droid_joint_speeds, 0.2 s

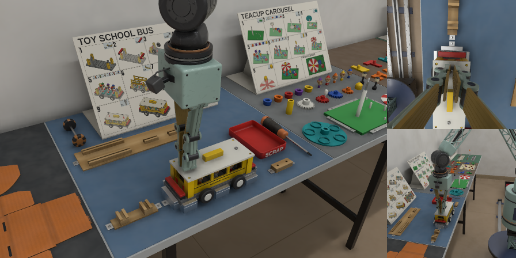R joints 47 34 103 0 43 -42, 552 -551 108, 0 0 -100, -7 -100 0, 8. Torso joints 22. Base. Camera 860 -19 579, -44 -72 -54, -86 51 2

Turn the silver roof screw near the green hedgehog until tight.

[-0.01, 0.01, -0.02, -0.03, 0.04, 1.61, 1.00, 0.000, 0.000, 0.000, 0.00]
